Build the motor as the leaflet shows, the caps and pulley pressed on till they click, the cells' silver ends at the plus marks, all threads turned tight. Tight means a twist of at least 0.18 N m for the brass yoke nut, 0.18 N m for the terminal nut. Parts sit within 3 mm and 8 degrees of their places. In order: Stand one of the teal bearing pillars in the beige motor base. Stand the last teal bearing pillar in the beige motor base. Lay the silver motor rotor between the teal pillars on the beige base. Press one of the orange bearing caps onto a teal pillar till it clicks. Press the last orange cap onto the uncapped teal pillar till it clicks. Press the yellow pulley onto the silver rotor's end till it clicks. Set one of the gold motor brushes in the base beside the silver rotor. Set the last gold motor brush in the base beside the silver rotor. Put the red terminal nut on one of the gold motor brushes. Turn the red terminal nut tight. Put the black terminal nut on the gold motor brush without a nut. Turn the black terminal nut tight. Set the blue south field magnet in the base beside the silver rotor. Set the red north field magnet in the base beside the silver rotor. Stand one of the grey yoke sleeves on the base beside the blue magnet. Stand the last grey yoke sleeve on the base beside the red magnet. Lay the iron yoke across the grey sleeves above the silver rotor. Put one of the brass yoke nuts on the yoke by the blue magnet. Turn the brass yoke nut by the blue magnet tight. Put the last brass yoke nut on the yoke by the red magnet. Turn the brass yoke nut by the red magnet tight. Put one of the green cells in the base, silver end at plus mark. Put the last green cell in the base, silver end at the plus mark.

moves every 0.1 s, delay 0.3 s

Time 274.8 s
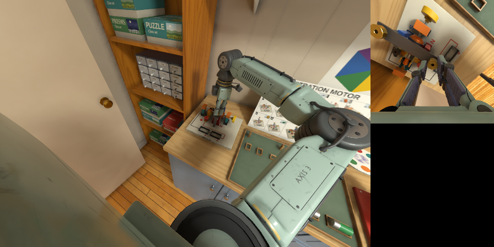C546 R541605373500600500480500402023e578553291

R499499500500526500500e498493499
R499499500500519500500
R499499500500518500500
R499499500500517500500
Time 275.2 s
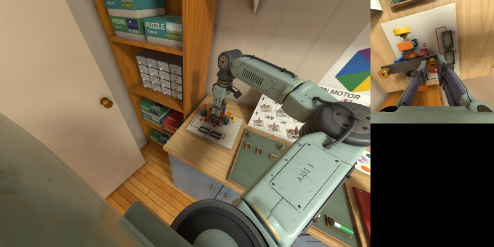C546 R541605373500600499421500439023e577550290

R499499500500520500500
R498499500500534500500e500502501
R498499500500548500500
R499499501500554500500
